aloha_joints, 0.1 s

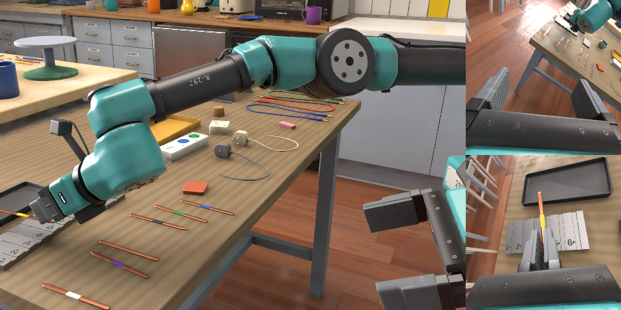R joints -17 85 25 107 -39 77, 939 43 853, 81 -21 -54, -33 -93 -13, 7. L joints 32 25 140 137 54 6, 493 301 944, 91 -22 -36, -14 -96 25, 94. Camera 659 683 1214, -3 -92 -39, -100 3 1
[0.551, 0.432, 2.446, 2.395, 0.944, 0.096, 1.00, -0.298, 1.481, 0.439, 1.867, -0.689, 1.351, 0.07]

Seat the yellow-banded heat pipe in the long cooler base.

[0.551, 0.432, 2.446, 2.395, 0.944, 0.096, 1.00, -0.306, 1.490, 0.422, 1.915, -0.754, 1.345, 0.00]
